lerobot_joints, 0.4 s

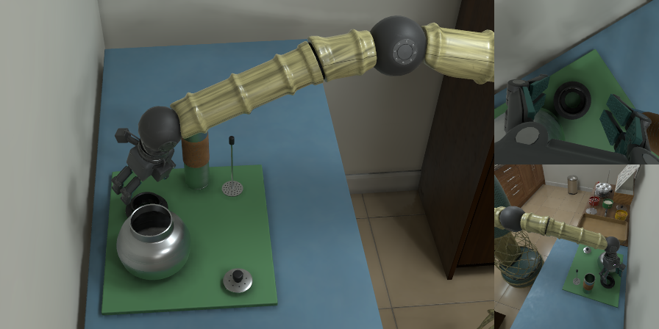R joints 106 -6 28 36 132 63 70, 1085 -38 110, 31 -23 -92, -63 -78 -1, 96. Torso joints 639. Camera 740 1063 1317, 7 -70 -71, -99 -10 0
{"j1.pos": 105.7, "j2.pos": -6.2, "j3.pos": 27.8, "j4.pos": 36.4, "j5.pos": 132.1, "j6.pos": 62.5, "j7.pos": 69.7, "grip.pos": 86, "t1.pos": 639.2}

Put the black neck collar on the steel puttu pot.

{"j1.pos": 101.3, "j2.pos": -7.7, "j3.pos": 27.6, "j4.pos": 29.2, "j5.pos": 132.9, "j6.pos": 66.9, "j7.pos": 71.9, "grip.pos": 86, "t1.pos": 639.2}
